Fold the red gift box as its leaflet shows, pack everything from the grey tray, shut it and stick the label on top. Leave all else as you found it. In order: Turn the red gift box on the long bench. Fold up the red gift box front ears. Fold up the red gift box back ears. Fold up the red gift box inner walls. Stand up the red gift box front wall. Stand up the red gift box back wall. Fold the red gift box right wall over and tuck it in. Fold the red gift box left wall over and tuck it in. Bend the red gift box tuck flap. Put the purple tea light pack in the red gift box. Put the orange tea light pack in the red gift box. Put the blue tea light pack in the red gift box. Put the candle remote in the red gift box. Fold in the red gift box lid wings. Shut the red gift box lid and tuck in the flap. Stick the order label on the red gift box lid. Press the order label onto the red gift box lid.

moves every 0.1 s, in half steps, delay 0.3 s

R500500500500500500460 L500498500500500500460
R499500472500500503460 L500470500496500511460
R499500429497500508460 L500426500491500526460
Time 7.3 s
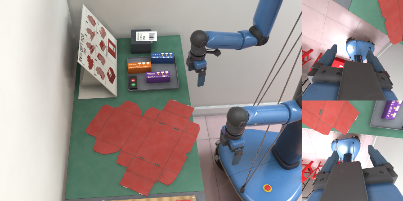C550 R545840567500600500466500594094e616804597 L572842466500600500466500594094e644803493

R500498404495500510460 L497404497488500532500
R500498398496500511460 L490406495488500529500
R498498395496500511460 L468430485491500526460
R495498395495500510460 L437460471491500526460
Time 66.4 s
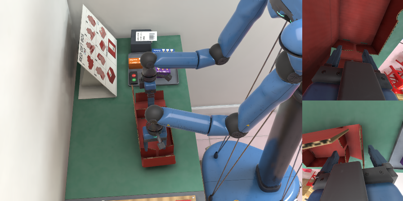C550 R492866553501599486488514598094e570813576 L498867489499600500599501512066e577813479

hold
hold
R497504500
hold
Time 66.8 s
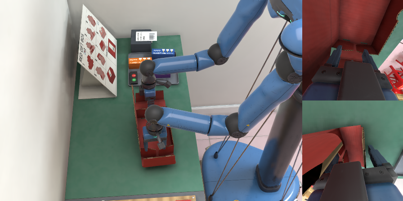C550 R492875552501599486488514598094e569812576 L498867489499600500599501512066e577813479

R498502494
R498500486
R500496482
R500490482
R498484483
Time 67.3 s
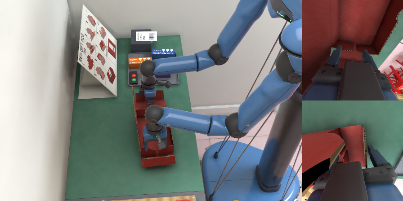C550 R492875551501599486488514598094e569812576 L498867489499600499599501512066e577813479

R498482480496498498500
R499478474490498498500
R501474465482500497500
R501472459472500495500
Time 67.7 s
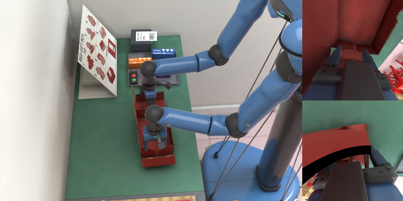C550 R493872548501599486488514598094e569812574 L498867489499600499599501512066e577813479

R501474459466500495500
R499478466463500495500
R500484473463500495500
R498488483463500495500
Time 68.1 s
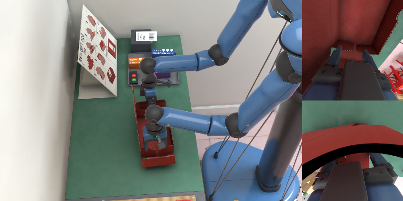C550 R494864539504594467489533594094e569812575 L498867489499600499599501512066e577813479

R496490496462500493500
R496490504463500495486
R495492507465500496500
R495496510468500497471
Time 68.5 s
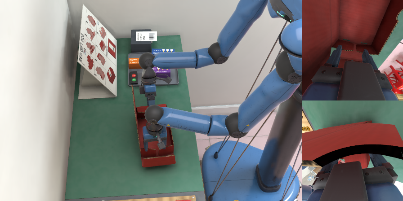C550 R494861536507582443490558581094e569812578 L498867489499600499599501512066e577813479

R495500512472500495500
R495506512480500496468
R495514507
R497514503500498500500
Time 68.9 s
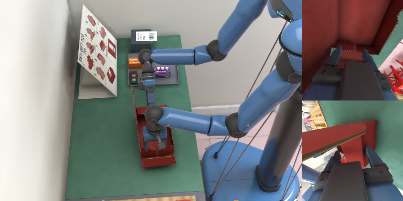C550 R494859538509567426492574566073e568812581 L498867489499600499599501512066e577813479

hold
hold
R497504497501500499500
hold
